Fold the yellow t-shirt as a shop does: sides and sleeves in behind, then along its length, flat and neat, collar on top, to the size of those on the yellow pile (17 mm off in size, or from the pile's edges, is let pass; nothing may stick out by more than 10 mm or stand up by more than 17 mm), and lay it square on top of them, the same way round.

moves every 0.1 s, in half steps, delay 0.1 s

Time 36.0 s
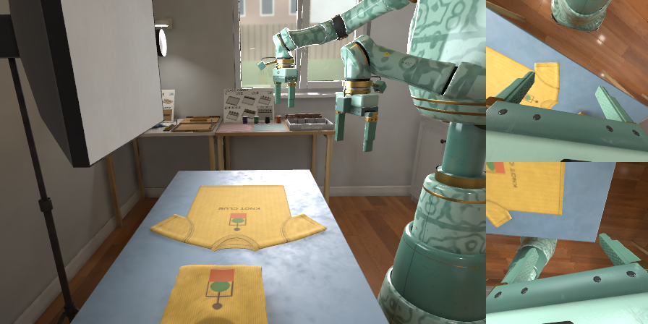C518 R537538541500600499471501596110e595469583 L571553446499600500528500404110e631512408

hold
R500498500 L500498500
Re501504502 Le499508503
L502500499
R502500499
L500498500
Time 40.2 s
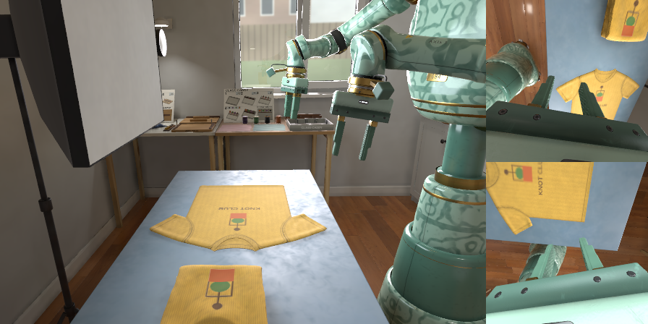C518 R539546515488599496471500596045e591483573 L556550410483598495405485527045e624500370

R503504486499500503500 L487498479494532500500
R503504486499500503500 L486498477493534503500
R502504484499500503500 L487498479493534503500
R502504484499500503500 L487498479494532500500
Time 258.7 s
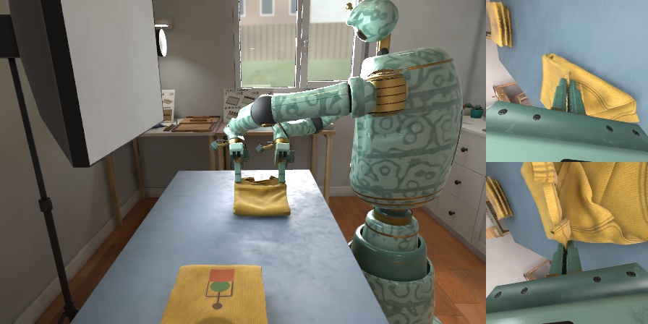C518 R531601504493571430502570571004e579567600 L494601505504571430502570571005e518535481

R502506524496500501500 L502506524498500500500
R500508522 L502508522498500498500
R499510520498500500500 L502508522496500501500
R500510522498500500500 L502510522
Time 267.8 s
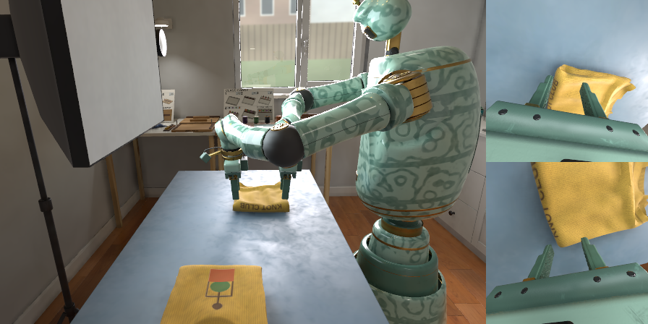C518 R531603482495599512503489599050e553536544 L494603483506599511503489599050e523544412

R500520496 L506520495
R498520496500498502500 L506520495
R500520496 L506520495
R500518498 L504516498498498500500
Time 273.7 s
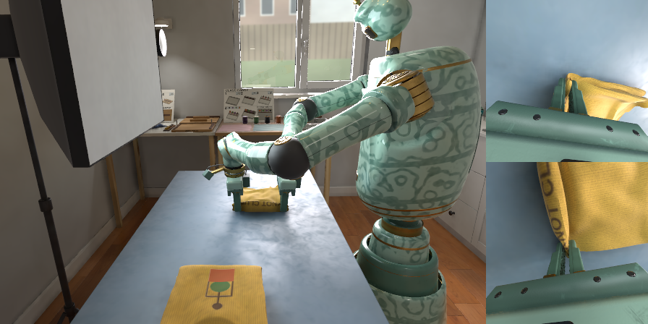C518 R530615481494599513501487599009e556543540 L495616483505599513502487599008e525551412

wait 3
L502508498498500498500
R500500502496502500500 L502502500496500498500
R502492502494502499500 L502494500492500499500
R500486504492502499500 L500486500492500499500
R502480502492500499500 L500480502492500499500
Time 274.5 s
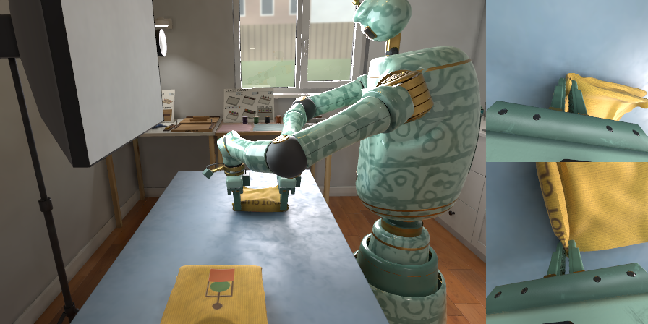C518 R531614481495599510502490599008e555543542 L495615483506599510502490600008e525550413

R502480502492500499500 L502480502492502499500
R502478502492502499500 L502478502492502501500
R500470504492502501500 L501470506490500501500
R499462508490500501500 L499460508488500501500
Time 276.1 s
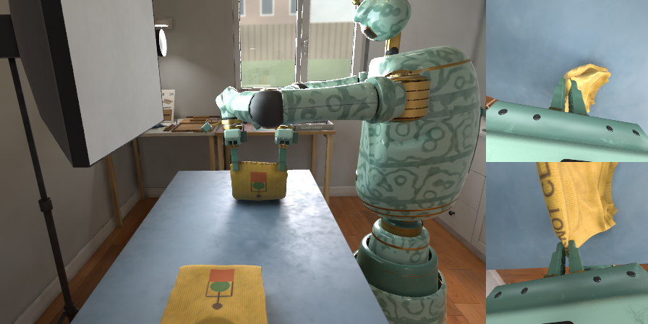C518 R529580485494597478503522597008e554530567 L493582487506597477502523597008e516524432

R495454494490500501500e501490506 L495452494490500501500
R495452492490500501500 L495450494490502501500
R495452492490500499500 L495452492490500499500
R495454492492500499500 L495454492490500499500
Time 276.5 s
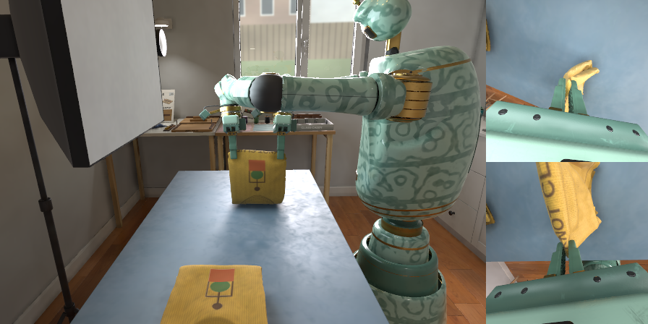C518 R528570484494596471503529596008e554527568 L492572486505595471502529596008e516516435

R495454494490500501500 L495452494490500501500
R495452492490500501500 L495452492490500501500
R493458485490500501500 L495458484490500501500
R492464475490500499500 L494464476490500501500
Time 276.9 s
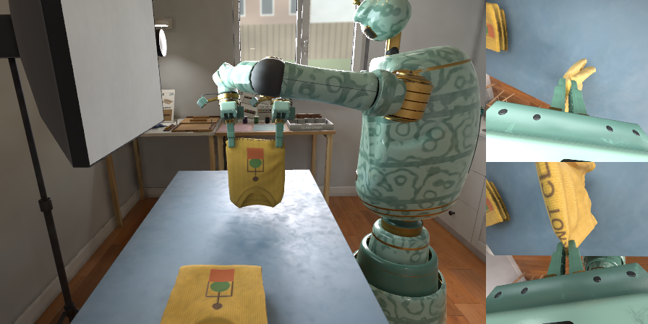C518 R527561482494593464502536593008e554523568 L491562484505593464502536593008e517508437

R491468469490500499500 L491466471490500501500
R491468471490500499500 L491468471490502501500
R491468471490500499500 L493466470490502501500e510464495
R491466471490500499500 L493466470490500501500e510458499
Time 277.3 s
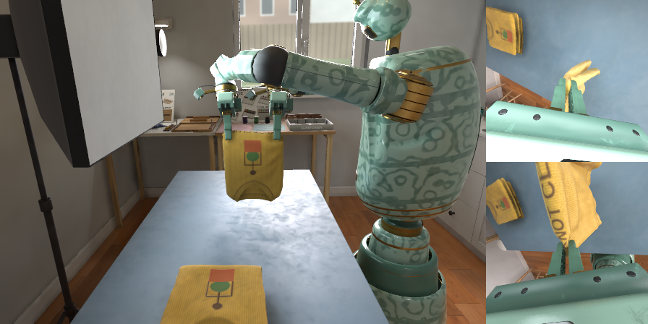C518 R524554476495591458503542591008e553521564 L489555477504590457503542590008e519501436

R493466470490500501500 L491466471490500501500e514460499
R494470474492500501500 L492470475490500501500e512466503
R494480482494500501500 L495480484e508476503
L499490494
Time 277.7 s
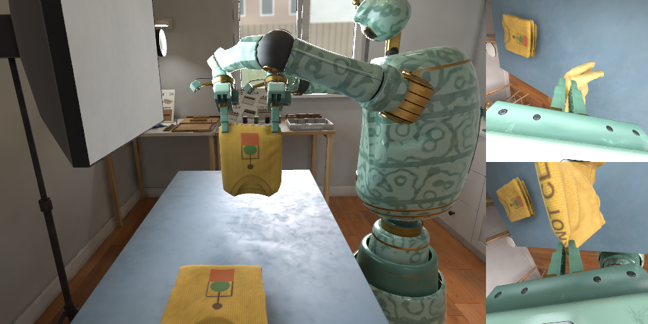C518 R523548471495588453503547588008e553520561 L487550473503588452502548588008e521495436

hold
hold
hold
hold
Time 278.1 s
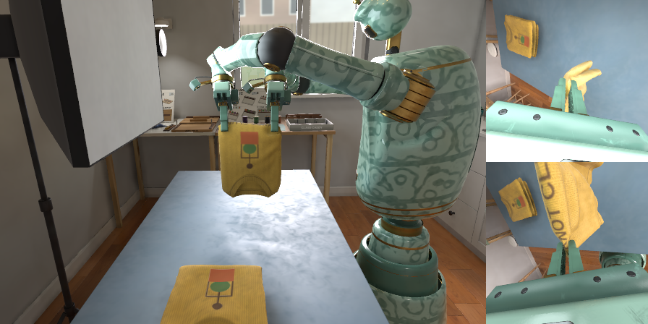C518 R522548470495588453503547588008e553520561 L487549472503588452502548588008e521494436

hold
hold
hold
R502498500 L502500500
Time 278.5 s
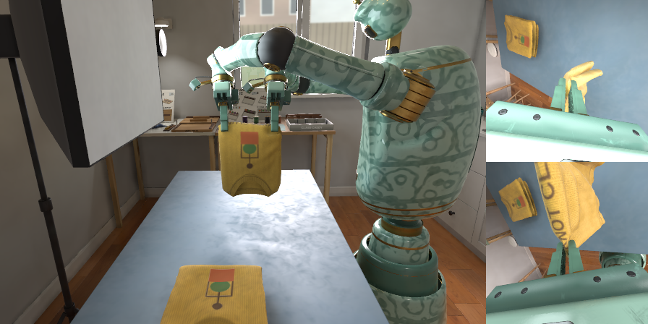C518 R523548470495588453503547588008e553520561 L487549472503588452502548588008e521494436

hold
hold
hold
hold
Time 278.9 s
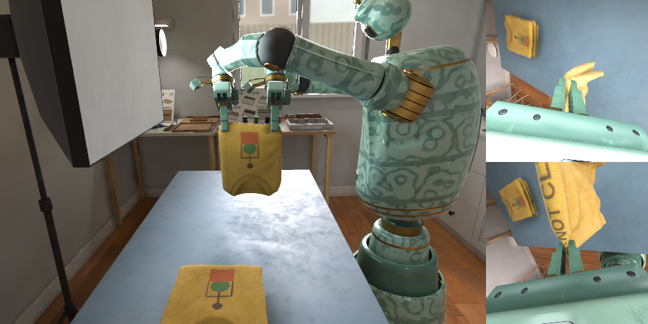C518 R523548470495588453503547588008e553520561 L487549472503588452502548588008e521494436

hold
hold
hold
hold
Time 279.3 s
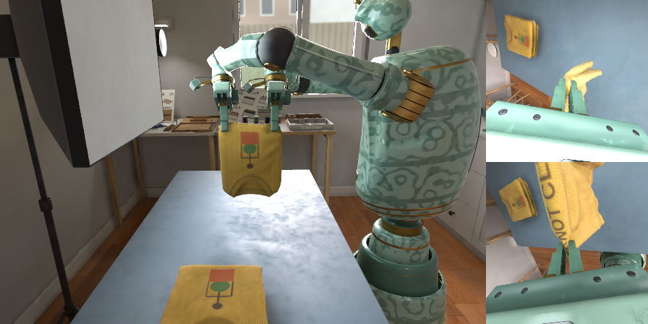C518 R523548470495588453503547588008e553520561 L487549472503588452502548588008e521494436

hold
hold
hold
hold
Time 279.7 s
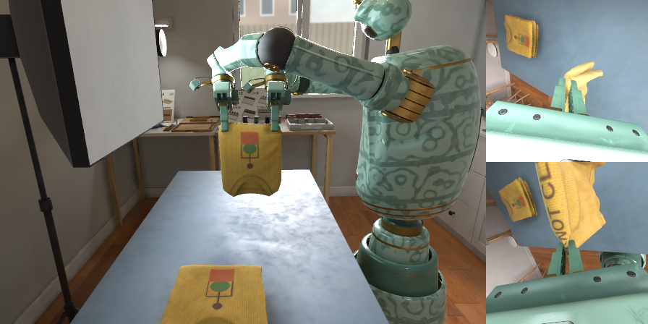C518 R523548470495588453503547588008e553520561 L487549472503588452502548588008e521494436

hold
hold
hold
hold
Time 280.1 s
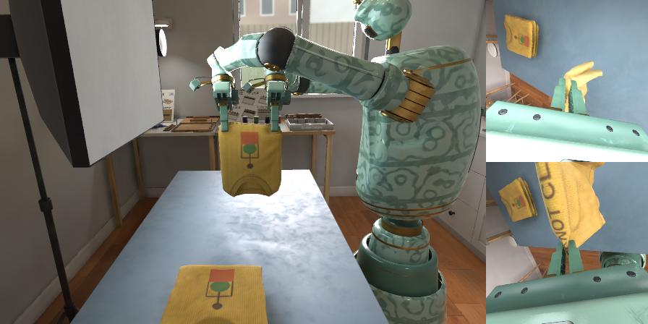C518 R523548470495588453503547588008e553520561 L487549472503588452502548588008e521494436

hold
hold
B500504500
B499511500
B498519500
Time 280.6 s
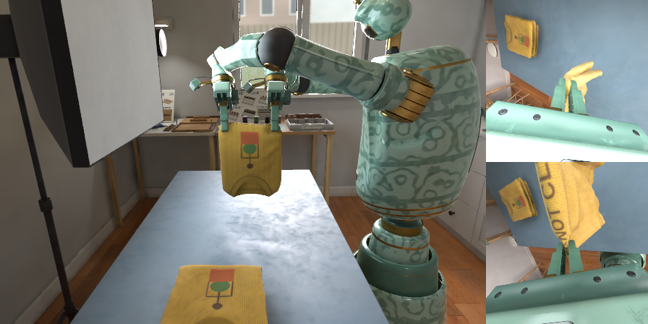C518 R522548470495588453503548588008e552520559 L487549472503588452502548588008e521494434

B497525500
B496531500
B495537499
B495542499
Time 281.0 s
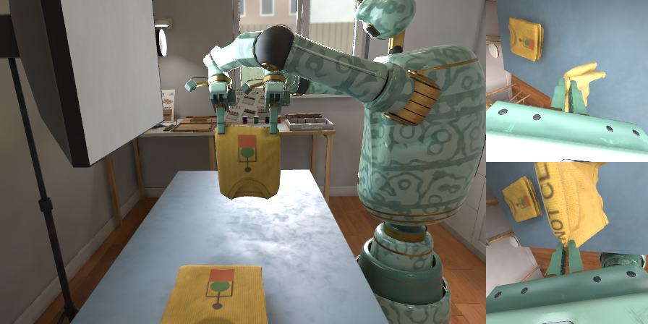C518 R521548460495588453503548588008e551520550 L485549462503588452502548588008e519494426

B495547500
B494550500
B494553500
B494555500
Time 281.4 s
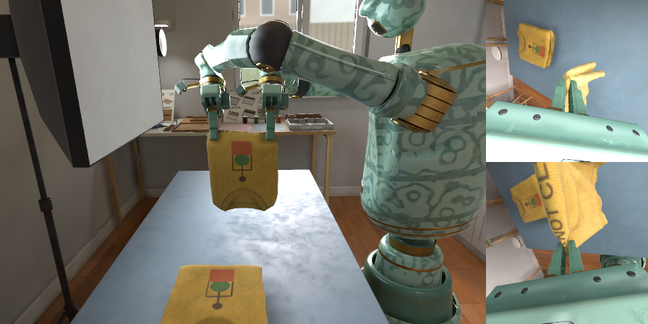C518 R516548438495588453503547588008e546520525 L480549440503588452502548588008e514494401

B493557500
B493557499
B493557499
B494554500
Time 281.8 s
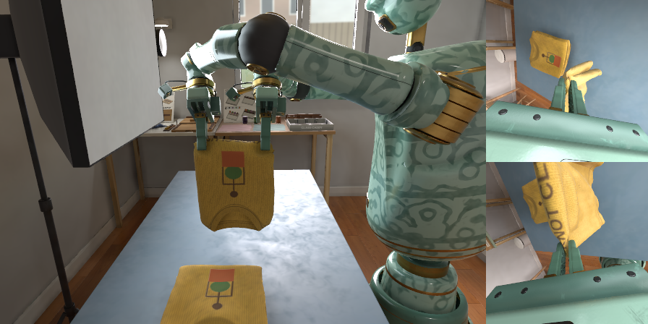C518 R512548414495588453503547588008e542520501 L476549416503588452502548588008e510494377

B494551500
B494549500
B495546500
B495540500
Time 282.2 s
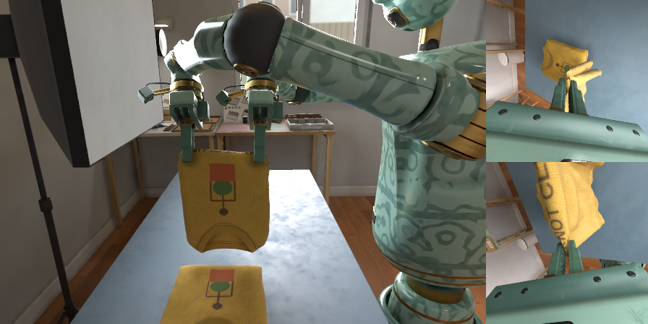C518 R508548393495588453503547588008e538520480 L472549394503588452502548588008e506494356

B496534500
B497528500
B498522500
B498516500
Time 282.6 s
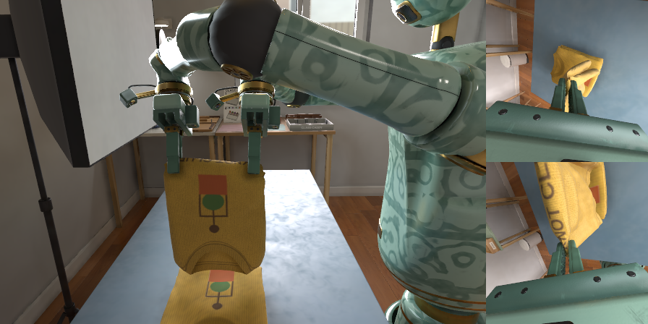C518 R505548379495588453503547588008e535520468 L469549381503588452502548588008e503494344

B499508500
hold
hold
hold
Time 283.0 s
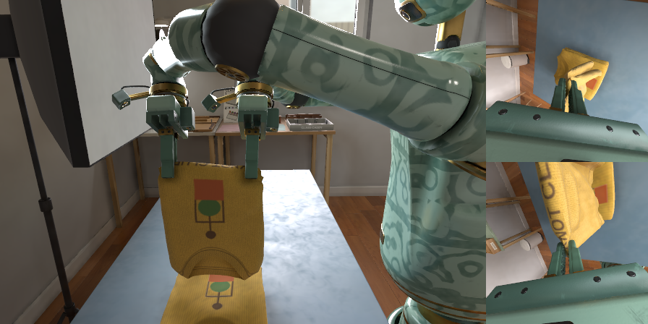C518 R505548376495588453503547588008e535520466 L469549378503588452502548588008e503494342

hold
hold
hold
hold
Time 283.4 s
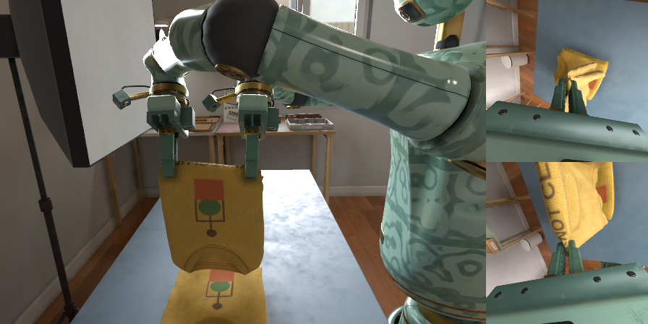C518 R504548376495588453503547588008e535520466 L469549378503588452502548588008e503494342

hold
hold
hold
hold
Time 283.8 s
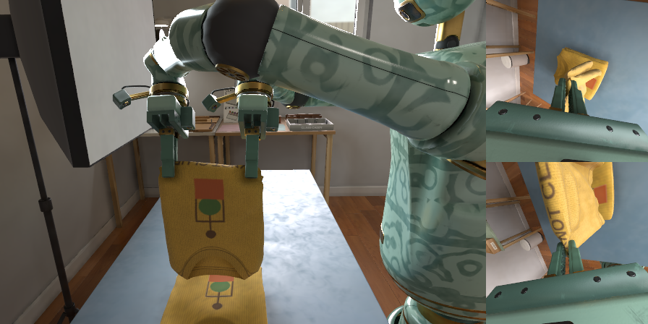C518 R504548376495588453503547588008e535520466 L469549378503588452502548588008e503494342

hold
hold
hold
hold
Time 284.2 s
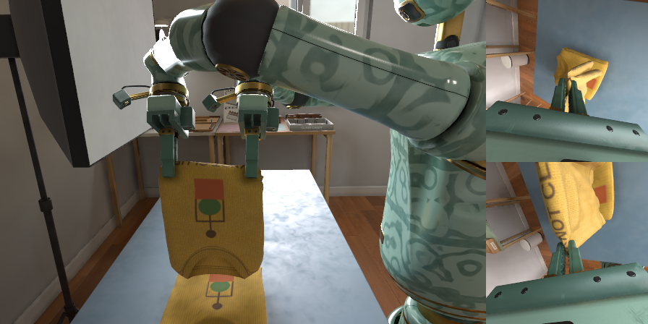C518 R504548376495588453503547588008e535520466 L469549378503588452502548588008e503494342

hold
hold
hold
hold
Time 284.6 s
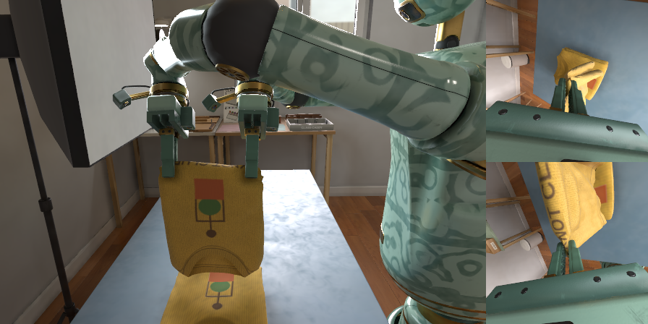C518 R504548376495588453503547588008e535520466 L469549378503588452502548588008e503494342

hold
hold
hold
hold
